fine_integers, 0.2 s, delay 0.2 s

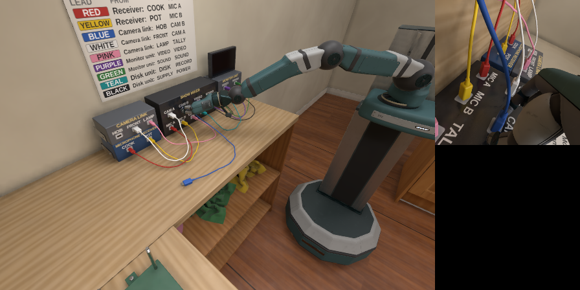R 602 -688 106, 3 -94 -33, 100 2 3, 17, tips 16 24 124, 15 69 125, 7 43 68. Base. Camera 1120 -33 540, -58 -53 -62, -67 74 0
60218,-68843,10554,14479,14410,-9880,1689,1564,2388,12447,1537,6866,12528,688,4288,6772,0,0,0

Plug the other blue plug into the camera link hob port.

60150,-65113,12117,14220,14589,-9695,1717,1565,2412,12446,1540,6875,12525,588,4388,7372,0,0,0
